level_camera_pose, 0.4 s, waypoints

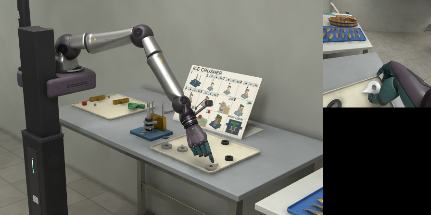R 191 755 1785, 45 89 2, 4 0 -100, 37, tips 15 11 124, 15 83 125, 6 44 74, -10 40 66, -21 39 60. Base. Camera 813, 0 30 95, 100 0 0
R548689696545589502504500400037t500500500i500500500m500500500r500500500l500500500 B500500500

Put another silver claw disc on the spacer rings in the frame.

R548699696545589502504500400037i500500499r500500501l501500499
